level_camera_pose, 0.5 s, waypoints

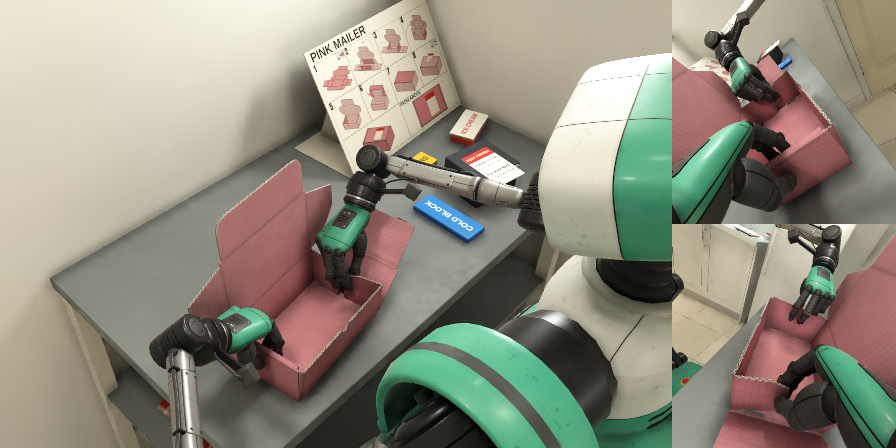R 26 927 867, 9 96 -28, -70 -14 -70, 0, tips 14 42 122, 22 53 124, 8 56 125, -10 43 56, -22 42 50. L -117 924 696, 11 98 14, -57 18 -80, 3, tips 17 -39 122, 30 -56 124, 7 -57 123, -10 -43 55, -22 -42 51. Base. Camera 983, 0 67 74, 100 0 0
R507732467509596472430486430000t500500500i500500500m500500500r500500500l500500500 L471731424511598514443518420003t500500500i500500500m500500500r500500500l500500500 B500500500

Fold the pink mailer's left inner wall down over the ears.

R507734467511595470430486430000t504521490i499489496m497487493r499501500l500500501 L471734424493599487442485420000t501464479i490516492m499515493r500500501l501500500
